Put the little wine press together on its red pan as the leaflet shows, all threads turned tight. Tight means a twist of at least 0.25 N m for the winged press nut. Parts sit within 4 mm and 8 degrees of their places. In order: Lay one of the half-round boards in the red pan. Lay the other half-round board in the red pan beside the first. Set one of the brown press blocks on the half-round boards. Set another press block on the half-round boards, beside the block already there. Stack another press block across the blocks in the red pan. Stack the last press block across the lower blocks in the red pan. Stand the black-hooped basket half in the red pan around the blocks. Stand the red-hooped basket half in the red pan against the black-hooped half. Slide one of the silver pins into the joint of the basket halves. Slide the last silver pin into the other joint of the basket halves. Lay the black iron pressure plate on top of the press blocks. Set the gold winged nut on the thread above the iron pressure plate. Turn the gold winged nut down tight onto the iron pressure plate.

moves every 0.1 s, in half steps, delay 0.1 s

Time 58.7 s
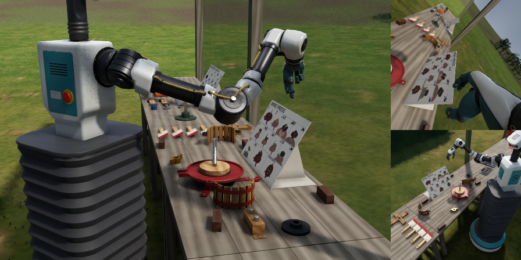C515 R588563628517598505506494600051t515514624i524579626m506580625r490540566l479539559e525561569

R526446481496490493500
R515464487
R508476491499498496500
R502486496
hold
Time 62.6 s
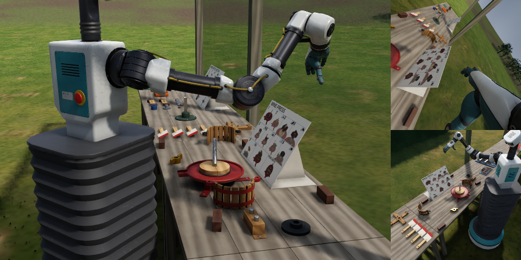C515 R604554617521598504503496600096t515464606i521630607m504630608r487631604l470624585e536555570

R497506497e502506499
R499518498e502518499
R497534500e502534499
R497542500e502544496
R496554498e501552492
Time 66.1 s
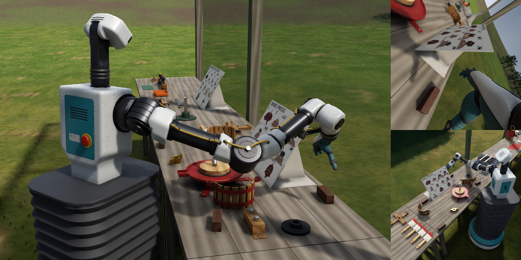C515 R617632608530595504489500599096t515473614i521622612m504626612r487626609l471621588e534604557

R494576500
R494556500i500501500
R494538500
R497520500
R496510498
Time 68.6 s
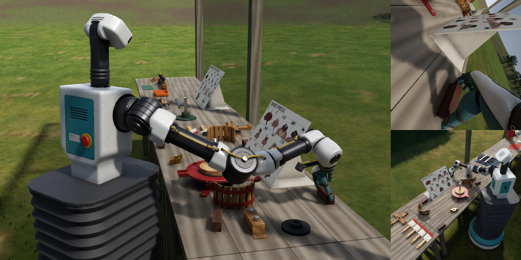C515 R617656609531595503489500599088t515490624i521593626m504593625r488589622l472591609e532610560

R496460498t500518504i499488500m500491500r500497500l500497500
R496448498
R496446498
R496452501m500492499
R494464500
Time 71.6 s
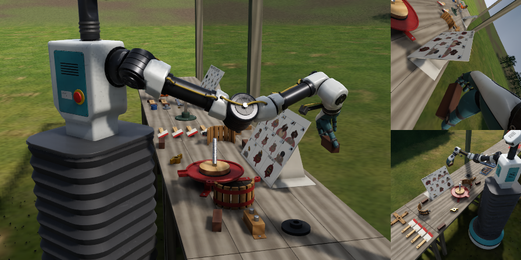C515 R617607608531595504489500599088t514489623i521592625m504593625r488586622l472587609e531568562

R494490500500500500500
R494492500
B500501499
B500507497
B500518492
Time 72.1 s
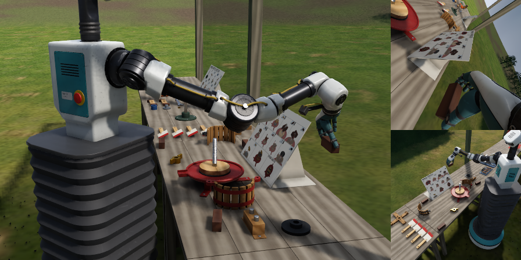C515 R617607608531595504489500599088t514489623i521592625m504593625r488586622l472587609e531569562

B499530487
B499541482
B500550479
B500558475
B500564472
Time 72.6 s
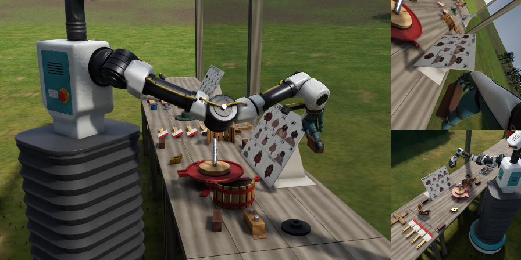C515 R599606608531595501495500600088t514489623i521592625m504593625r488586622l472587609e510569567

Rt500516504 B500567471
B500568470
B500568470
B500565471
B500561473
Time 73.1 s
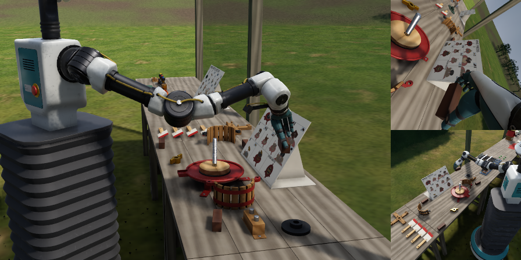C515 R571606609531595498506500600088t514489623i521592625m504593625r488586622l472587609e478569579

B500554476
B500547479
B500537484
B500526489
B500515494
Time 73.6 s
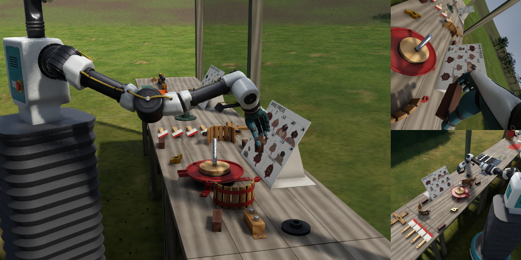C515 R553606612531595496513500599088t514489623i521592625m504593625r488586622l472587609e459568588

hold
hold
hold
hold
hold
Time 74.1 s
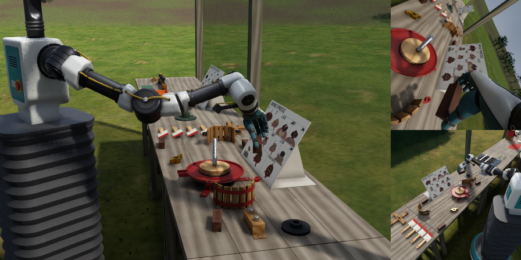C515 R553607611530595496514500599088t514489623i521592625m504593625r488586622l472587609e458568588

R491490505
hold
hold
hold
hold
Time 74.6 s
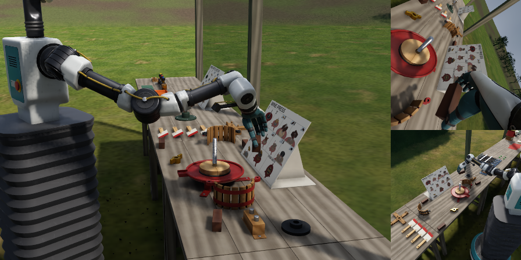C515 R552606612531595496514500599088t514489623i521592625m504593625r488586622l472587609e458568588

R488490510500508500500t501515504i500488501
R480484522500516500500
R469480534499524498500
R462478545499532498500
R454476554500538500500
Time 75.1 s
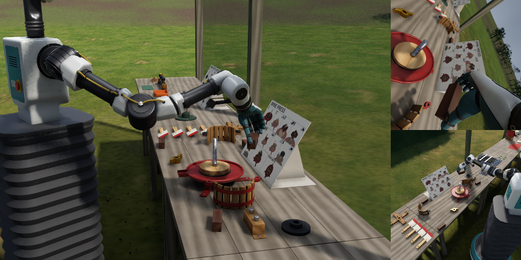C515 R547603618530595490530501595088t515489623i521592626m504592626r488586622l472587609e453574581

R454476560502542499500
R450476565502546499500
R449478569500548500500
R446480572500552500500t499516504m500493500
R445482575500554500500
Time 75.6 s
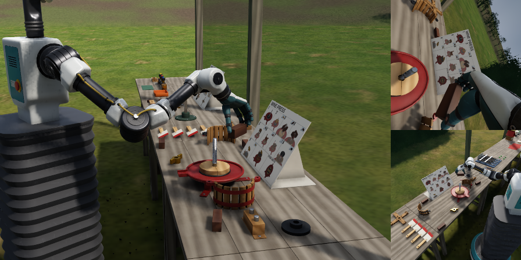C515 R535598634524595479566500575088t515489623i521592626m504592626r488586622l472587609e447586589

R447486574500554500500
R447494574500554500500
R444506573500554500500
R444518571498552501500
R454544560497544500500
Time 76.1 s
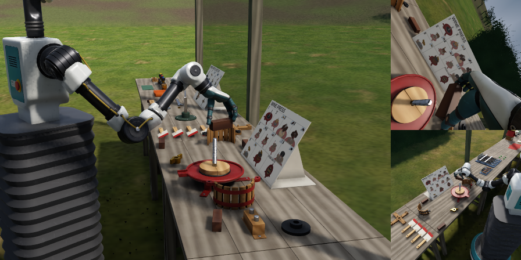C515 R521599652512595472593499536088t515489623i521592626m504592626r488586622l472587609e438599625

R463572547497534500500
R479594525498518501500
R491600508498506501500
R497598500
R496590501500500500500
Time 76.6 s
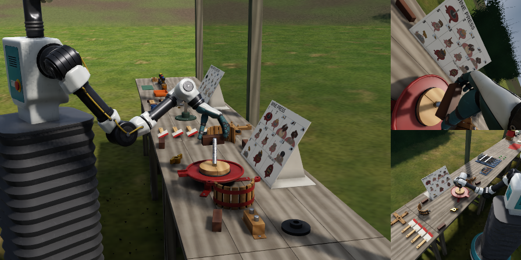C515 R517622659507595469598500521088t515489623i521592626m504592626r488586622l472587609e426606632

R497564503
R496546501
R497530497
R499524493
R499516493
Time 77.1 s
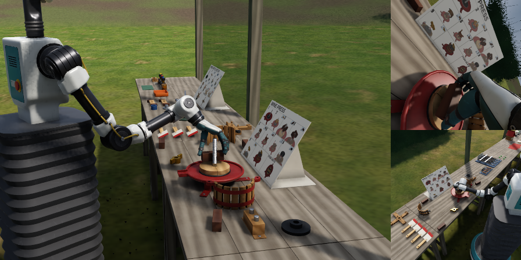C515 R517635658507595469598500521088t515489623i521592626m504592626r488586622l472587609e423609629

R499512496
R499504498
hold
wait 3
Rt499508502i500494500m500497500
Rt499500500i500500501m500499500
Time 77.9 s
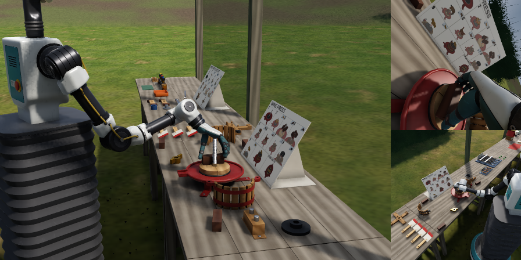C515 R517637658506595469598500521088t515489623i521592626m504592626r488586622l472587609e423609629

Rt500498499i500502500m500502500r500502500l500502500
Rt500496499i500504500m500505500r500505500
Rt501492495i500514497m500517498r500517500l501509497
Rt501485492i500525490m500525492r500530492l500526485
Rt501481487i500525487m500524488r500531488l499530480
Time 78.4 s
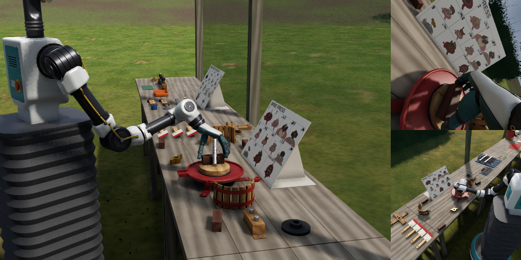C515 R517637658507595469598500521096t515482620i521602625m504604625r488598622l473594607e422609629

Rt500489492i500517489m500514491r500521489l498521484
Ri500509494m500509494r500510493l499509491
Rm500504497r500504497
hold
hold
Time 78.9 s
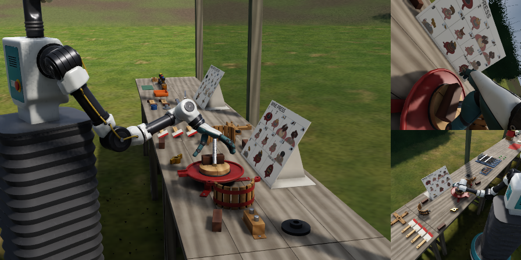C515 R517637658507595469598500521096t515468611i521625612m504625613r487626609l471621588e422609629

hold
R497494500
R497488500
R497476500
R497458497500502500500
R497438490500506500500
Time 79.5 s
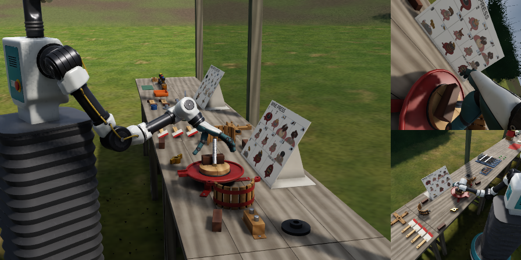C515 R517633657506595469598500520096t515468611i521625612m504625613r487626609l471621588e423608629

R499434464504520499500l500500501
R500450429510538499500
R501472402513552500500
R499486391513558500500
R498496389513560500500
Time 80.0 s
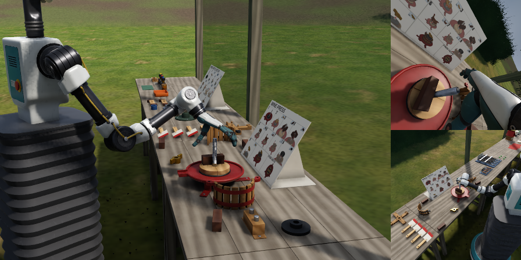C515 R517623639498597477599499486096t515468611i521625612m504625613r487626609l471621588e429607617

R499502391513560497500
R499504393513560494500
R498508392512560492500
R498512392512560492500
R498516392511560491500
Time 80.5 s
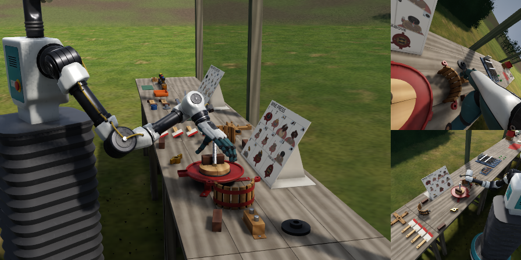C515 R517626611493599491577500437096t515468611i521625612m504625613r487626609l471621588e433601593

R498518392508560491500
R496520393507558489500
R497524398507558489500
R497526398505558488500
R497532400504556486500
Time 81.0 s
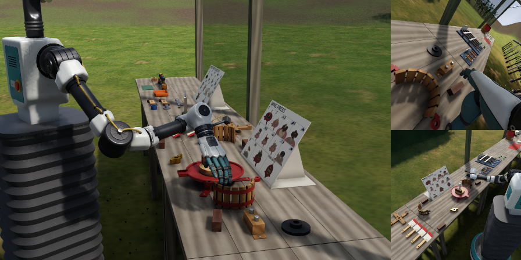C515 R516633584501600500535500406096t515468611i521625612m504625613r487626609l471621588e433591573

R496536402502556487500
R496542412502552487500
R496546424501544489500
R496546449499530493500
R497540474499516496500
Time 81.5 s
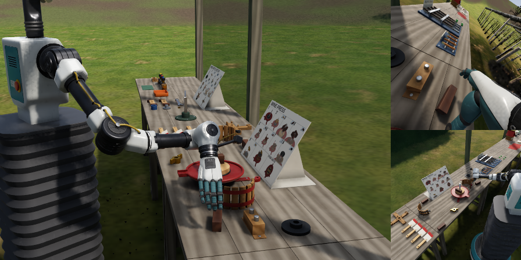C515 R516645562510599500494500400096t515468611i521625612m504625613r487626609l471621588e433588569

R499528493
R498516501
R500506503
hold
hold
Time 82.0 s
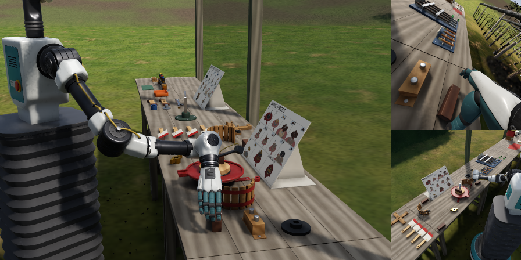C515 R516650561511599499492500400096t515468611i521625612m504625613r487626609l471621588e433591572

hold
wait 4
R497508503498500501500t500507505i500487509m500488508r500488509l501490509
R497520503t500512508m500488509
R498526504t500511507i500486509m500488508r500488508l501490509
R500520503500500500500t500507504i500487506m500489506r500487506l501490508
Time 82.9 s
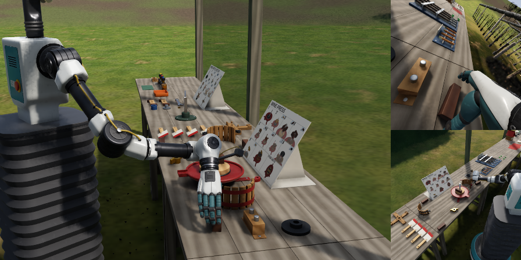C515 R516654561511599499492500400096t515478618i521612621m504614621r488614618l471611597e433593575

R498512501t500504502i500487505m500488504r500488504l501490507
Rt500504502i500488503m500489503r500489502l501489507
Rt500507504i500491501m500490501r500488501l500492504
Rt500508504i500495500m500488500r500488500l500492504
Rt500511503i500496500m500495500r500494500l500494503
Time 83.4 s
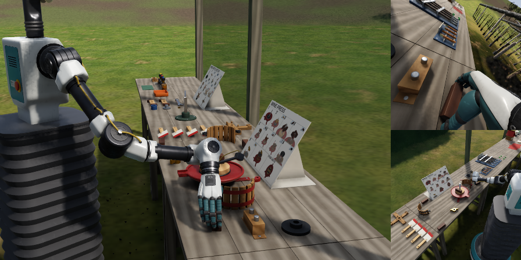C515 R516656561510599499492500400094t515487623i521595625m504596625r488595622l472596606e433594577

Rt500512502i500495500m500495500r500496500
Rt500502501i500499500m500499500r500497500l500497501
Rt500507502i500495501m500495500
Rt500513503i500491501m500493500
Rt500516503i500491501
R498490501t500518504i500489501m500492500r500497500l500498501
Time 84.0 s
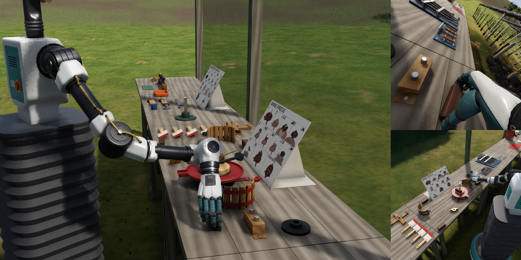C515 R516656561510599499492500400088t515491624i521593626m504594625r488589621l472591608e433594577

R498480501i500489500
R498460504500498500500m500491499
R498438513500492500500
R500422531500480500500
R500416555500464500500
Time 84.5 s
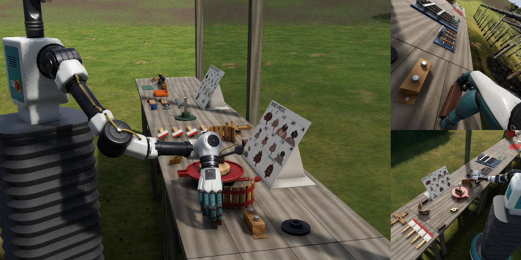C515 R516647563511599499496500400088t515491624i521593625m504594625r488587621l472589609e433589569

R499422577500452500500
R500436589500442500500
R502450598500438500500
R503462600501436502500
R504470601501436502500
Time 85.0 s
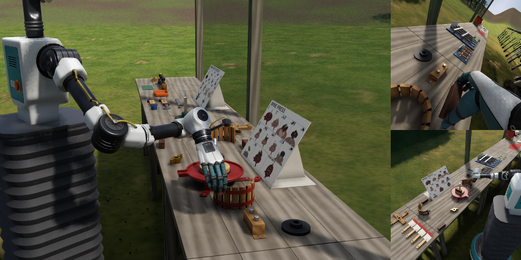C515 R517631584510599504542499409088t515491624i521593625m504594625r488587621l472589609e431585564

R503476600500436500500
R503482600502436499500
R501486601502434499500
R503490600500436500500
R503492600500436500500
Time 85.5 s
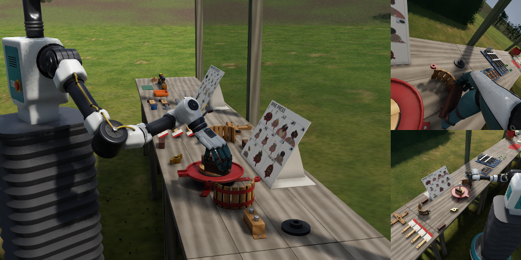C515 R518626610506599509585500447088t515491624i521593625m504594625r488587621l472589609e430593572

R503498600502436499500
R501502601502436499500
R502508595500438500500
R501514585500446500500t499516503m501492500
R500520565500458500500
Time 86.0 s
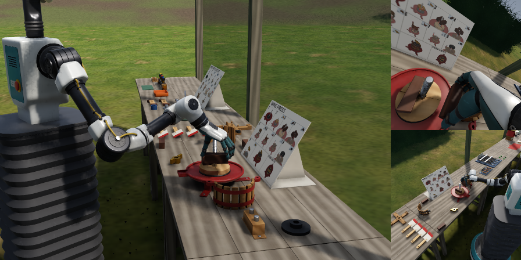C515 R519627635500599511600500501088t515491624i521593625m504594625r488587621l472589609e430601587

R499524540500474500500
R500522518500488500500
R500516506
R497506500
R497500500502500499500t501516503
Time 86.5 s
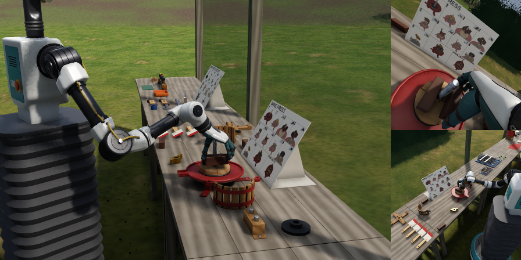C515 R520633643498599510598500517087t514491624i521593625m504593625r488587621l472589609e429604592

hold
hold
hold
R495508507497500500500
R493516511494500500500
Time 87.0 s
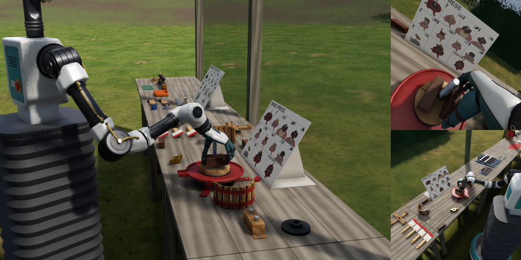C515 R520634643499599511598499518087t515491624i521593625m504593625r488587621l472589609e429604592

R493518511
R497512505
hold
R498500501
hold
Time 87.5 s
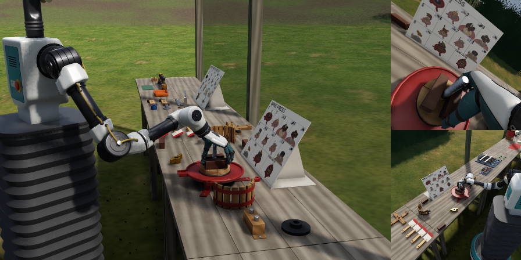C515 R519638644499600509598500518087t515491624i521593625m504593625r488587621l472589609e427606595

hold
Rt501508502i499495501m500496500
Rt500499500i500500501m500499500
Rt500498499i500502500m500502500r500502500l500502499
Rt500497499i500504500m500504500r500505500l500504499
Rt500494497i500511498m500515499r500517500l499514494
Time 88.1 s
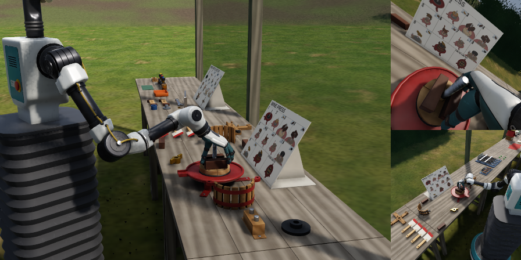C515 R519638644499600509598500518093t515488623i521595625m504596625r488589621l473589609e427606595

Rt500490495i500514497r500521499l499516492
Rt500496498i500510498l500511494
Rt500502501i500504499
R497496500t500504502l500504498
R497494500
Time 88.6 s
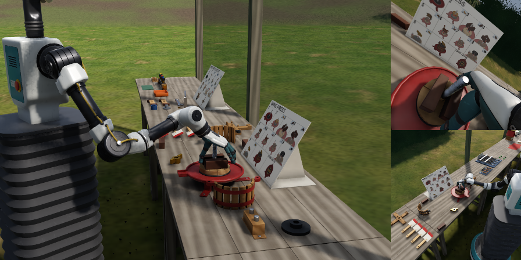C515 R519638644499600509598500518096t515484621i521608623m504609624r488609621l473601604e427606595

R497488500
R498476501l499503498
R503460497499496498500
R509442489496486498500
R519432476489472496500
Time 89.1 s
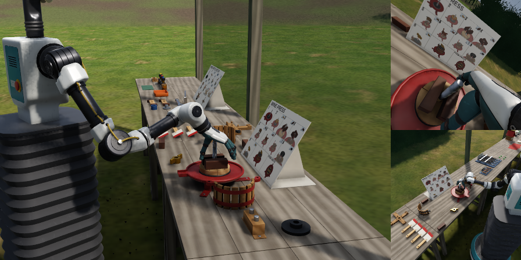C515 R520631643499600508598499522096t515485622i521608623m504609624r488609621l472604602e430603593

R529432463483458496500
R535440455481450493500
R538444452481446490500
R534454456485450489500
R524464467489462491500
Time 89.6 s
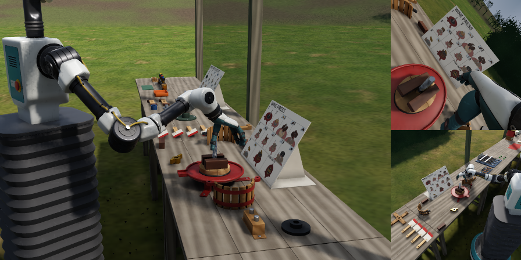C515 R529616631506600493580499560096t515485622i521609623m504609624r488610621l472604602e441588580

R516476476492474494500
R510482487495484494500
R505488493497490497500
hold
hold
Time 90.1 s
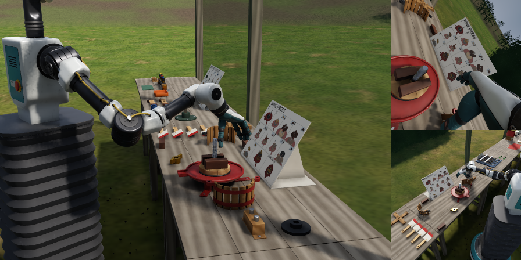C515 R532613627511599490570499571096t515485622i521609623m504609624r488610621l472605602e443583576

Rl500503498
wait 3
B504500506
B512500517
B521500530
B529500541
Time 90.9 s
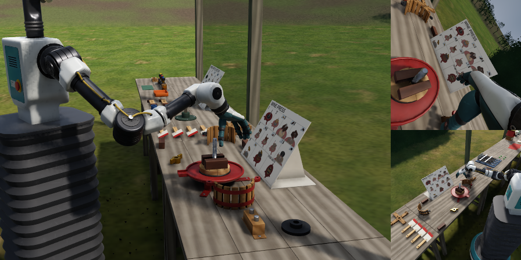C515 R534612634512599491568499573096t515485622i521608623m504609624r488610621l472606601e450583583

B536500551
B542500559
B546501565
B547501568
B547501568
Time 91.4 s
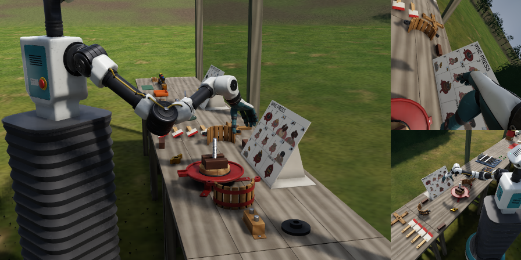C515 R549613686513599493552499586096t515485622i521608623m504609624r488610621l472606601e476583620

B547501567
B544501562
B540501557
B534501549
B527500539
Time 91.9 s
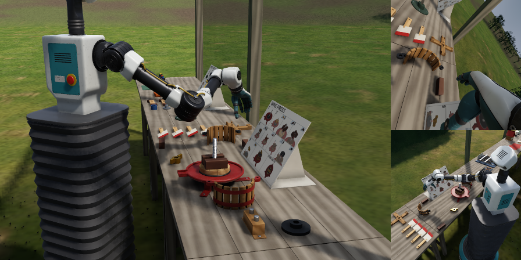C515 R550613746514599496531500595096t515485622i521609623m504609624r488610621l472606601e495583663

B518500526
B509500513
hold
hold
hold
